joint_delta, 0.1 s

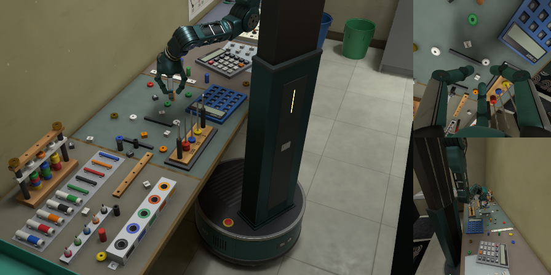R joints -95 1 97 -37 -83 -111, 112 334 133, -1 0 -100, -89 -45 1, 36, tips 0 -26 152, 23 13 152, -22 13 152. Torso joints 829. Base. Camera -1043 999 1008, 63 -45 -63, -58 -82 0

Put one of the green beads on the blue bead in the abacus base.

R597474480512586455501t500500500i500500500m500500500
